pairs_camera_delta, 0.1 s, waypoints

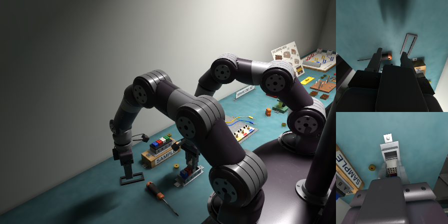R 109 235 1087, 4 87 49, 67 34 -66, 27. L -163 239 970, 3 86 50, -28 -47 84, 54. Base. Camera 817, -4 -87 -50

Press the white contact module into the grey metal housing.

R: position x=+1 y=+4 z=+3 rotation rx=+0.4 ry=-0.4 rz=-0.3 grip=-10 | L: position x=+0 y=+1 z=+0 rotation rx=-0.1 ry=-0.3 rz=-0.3 | base forward=+0 left=+0 turn_left=+0.0
